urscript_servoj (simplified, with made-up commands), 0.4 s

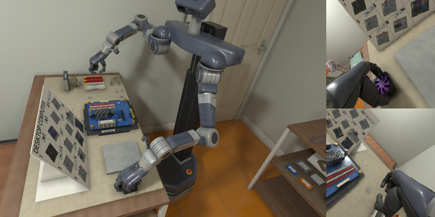R joints 92 101 -95 116 80 -48 32, 431 -354 182, 0 0 -100, 100 0 0, 9, tips 17 30 107, 18 65 108, 7 43 74, -10 41 66, -21 39 59. L joints 55 43 -52 75 43 -67 -17, 578 346 24, 0 0 -100, -98 21 0, 59, tips 15 -8 124, 24 -82 125, 6 -82 125, -10 -40 66, -21 -39 59. Torso joints 540. Base. Camera 835 772 797, -54 -61 -58, -80 58 14
right: servoj([1.6012, 1.7672, -1.6532, 2.0224, 1.3891, -0.8304, 0.5509])
right: rq_move(232)
right: set_thumb([0.017, 0.030, 0.107])
right: set_index([0.018, 0.065, 0.108])
right: set_middle([0.007, 0.043, 0.074])
right: set_ring([-0.010, 0.041, 0.066])
right: set_little([-0.021, 0.039, 0.059])
left: servoj([0.9578, 0.7422, -0.9065, 1.3169, 0.7534, -1.1666, -0.2923])
left: rq_move(99)
left: set_thumb([0.015, -0.008, 0.124])
left: set_index([0.024, -0.082, 0.125])
left: set_middle([0.006, -0.082, 0.125])
left: set_ring([-0.010, -0.040, 0.066])
left: set_little([-0.021, -0.039, 0.059])
set_torso([0.540])
set_base([0.000, 0.000, 0.0000])

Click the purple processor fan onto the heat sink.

right: rq_move(231)
right: set_little([-0.022, 0.039, 0.058])
left: servoj([0.9572, 0.7426, -0.9068, 1.3155, 0.7533, -1.1679, -0.2917])
left: rq_move(151)
left: set_thumb([0.018, -0.049, 0.115])
left: set_index([0.022, -0.062, 0.122])
left: set_middle([0.006, -0.063, 0.120])
left: set_ring([-0.010, -0.040, 0.063])
left: set_little([-0.021, -0.039, 0.057])
set_base([0.000, 0.000, -0.0001])
